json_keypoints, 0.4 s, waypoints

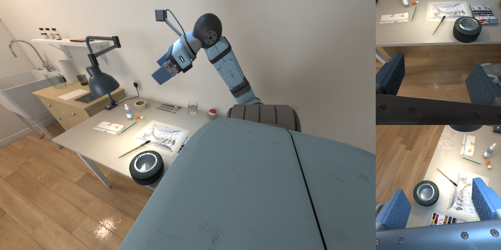R 351 -440 1234, 77 26 -58, 41 -90 13, 94. L 614 65 1064, -3 -91 -41, -98 10 -17, 94. Camera 101 -79 1355, 30 -71 -63, -92 -39 0
{"right": {"points": [258.4, -471.8, 1304.2, 327.6, -388.8, 1226.9, 374.1, -491.7, 1242.1]}, "left": {"points": [617.6, 174.4, 1112.8, 558.6, 70.8, 1054.2, 670.3, 58.8, 1073.8]}}

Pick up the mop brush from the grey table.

{"right": {"points": [262.8, -471.9, 1296.3, 341.7, -410.5, 1222.1, 368.8, -470.4, 1231.0]}}
